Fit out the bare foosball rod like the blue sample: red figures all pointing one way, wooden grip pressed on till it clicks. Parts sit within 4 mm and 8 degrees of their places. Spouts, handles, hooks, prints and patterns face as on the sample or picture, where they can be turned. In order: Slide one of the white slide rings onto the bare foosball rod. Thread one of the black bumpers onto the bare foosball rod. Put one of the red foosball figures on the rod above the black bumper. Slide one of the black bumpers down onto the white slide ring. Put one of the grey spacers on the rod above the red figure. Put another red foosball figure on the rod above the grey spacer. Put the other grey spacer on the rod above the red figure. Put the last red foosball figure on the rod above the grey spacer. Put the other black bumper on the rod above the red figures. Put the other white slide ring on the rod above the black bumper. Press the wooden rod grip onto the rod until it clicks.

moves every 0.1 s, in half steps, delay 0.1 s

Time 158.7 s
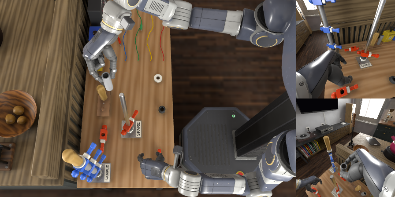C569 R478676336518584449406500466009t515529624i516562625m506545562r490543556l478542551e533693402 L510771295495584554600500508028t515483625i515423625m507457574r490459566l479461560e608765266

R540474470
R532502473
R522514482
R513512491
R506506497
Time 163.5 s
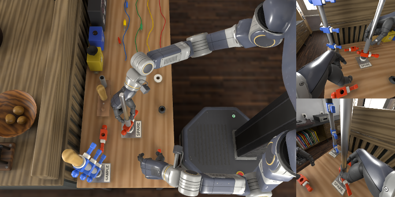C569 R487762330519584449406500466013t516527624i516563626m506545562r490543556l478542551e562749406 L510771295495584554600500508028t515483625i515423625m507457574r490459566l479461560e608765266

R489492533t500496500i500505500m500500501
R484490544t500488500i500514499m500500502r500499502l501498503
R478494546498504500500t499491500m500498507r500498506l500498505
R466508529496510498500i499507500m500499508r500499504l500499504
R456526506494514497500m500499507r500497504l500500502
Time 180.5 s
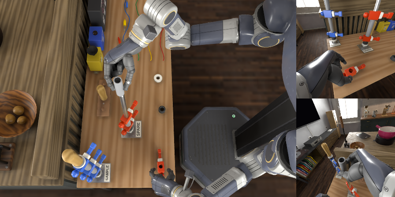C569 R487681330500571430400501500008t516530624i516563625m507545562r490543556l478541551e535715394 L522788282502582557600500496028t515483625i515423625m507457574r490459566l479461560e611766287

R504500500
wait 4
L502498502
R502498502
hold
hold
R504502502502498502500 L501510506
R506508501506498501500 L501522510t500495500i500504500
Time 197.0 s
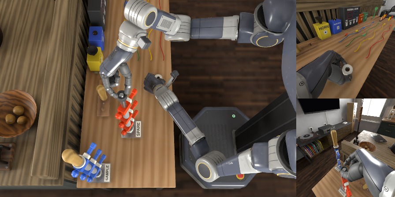C569 R487692329520582446406500466008t515530624i515563625m506543574r490541566l479539559e535712400 L520799390529582550587500450021t516479625i515428625m506457574r490460566l479461559e567756283

Rt500502500i500498500m500501500r500499500l500499500 Lt500492498i500507499m500500497r500500497l501500497
Rt500506499i501494499m500500499r500500499l500500499 L502498500m500500497r500500497
Rt499497501i499504501m500500501r500500501l500500501 Lt500493499m500500497r500500497l501499498
R504502498 Li501507499m500500497r500500497l500500498
R504508498t500496501
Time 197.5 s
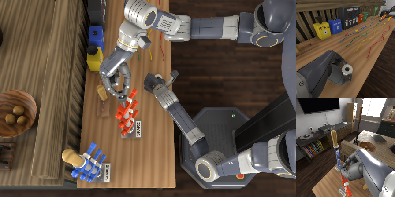C569 R487692329520582446406500466004t515533624i516560625m506544574r490540566l479539559e535712400 L520799390529582550587500450021t515478624i515428625m506456568r490460560l479460555e567756283

R502518500 Lm500500497r500499498l500500498
R502530500i500501500
R502546498
R502568498t499499500 Lm500499498r499499499l500499499
R502582498t498499500
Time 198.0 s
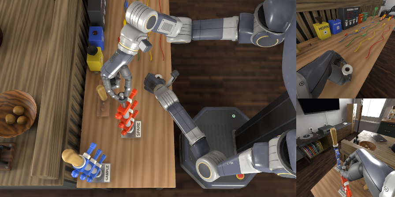C569 R487699329519581445406498466006t517532624i516561625m506544574r490540566l479539560e538719401 L520799390529582550587500450021t515478624i515428625m506456565r490459558l479460553e567756283

R502582498504500498500i499502500
R504572498i498502501 Lr500499499l500499499
R504556498t497499500
R502538500t497499500i499503500
R499510508t498497500i499505500
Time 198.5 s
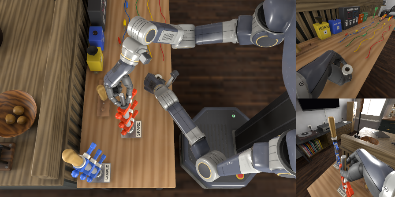C569 R487712329518581445406498466006t516531624i516561625m506544574r490540566l479539560e542728402 L520799390529582550587500450021t515478624i515428625m506455564r490458557l478459551e567756283

R496488518
R491474533502504498500t499488500i499513501e492476519
R492470543500510500500t500484500i500515500
R491496561500518500500i500512500
R491528575500524500500 L504496500
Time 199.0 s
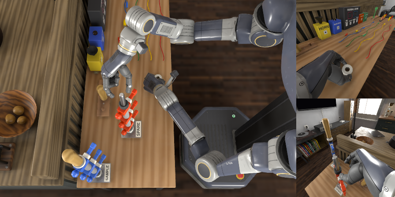C569 R484709340515582445404500473030t515516624i515578625m506544574r490540566l479539560e542726407 L520799390529582550587500450021t515478624i515428625m506455564r490458557l478459551e567756283

R489552581500526500500 L502478500
R489564581500526500500 L500456498
R491568581502526500500 L497428494
R491566581502526500500 L495408490e479486490
R491566579500526500500 L492400483t501492498i501508498e471480489
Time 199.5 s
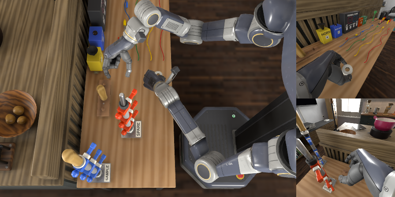C569 R480726363501582442400500498033t515513624i515580625m506544574r490540566l479539560e556740414 L519784389529582550587500450021t515478624i515428625m506455564r490458557l478459551e564754282

R491568579500526500500 L488402477500500500500t501490498i501510498r500499499e469478489
R491568579502526500500 L486402473t501488498i502511498e467476491
R491564577502526500500 L483402471500500500500t500490498i501509498m500500499e465472491
R492558571500524502500 L481402470t500492499i501508499e463468491
R494552563500522502500 L481404466500498500500t500493499i500507499e463464491
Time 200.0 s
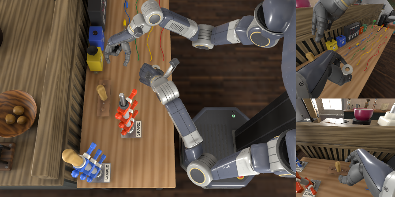C569 R477744385487582444403500523033t515513624i515580625m506544574r490540566l479539560e570751415 L514757382528582550587500451021t515478624i515428625m506455563r490457556l478459551e555747279

R494538549502518500500 L483404463i501507499
R495526533502514500500 L483404463500496500500m500500501
R498516518500508500500 L481406462500494500500
R501508510500504500500 L480406460500492500500
R502500504 L480408458500492500500e465450487
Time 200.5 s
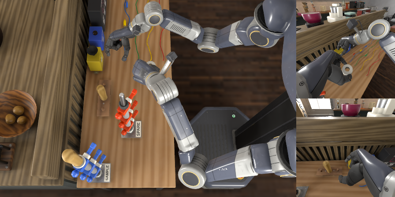C569 R475751394481582445406500533033t515513624i515580625m506544574r490540566l479539560e575754414 L509733373526582551589500455021t515478624i515428625m506455564r490457556l478459551e548739277

L482408455500492500500
L482410451500490500500
R502498498 L481412449500490500500
L481416445500492500500
L481418439500494500500
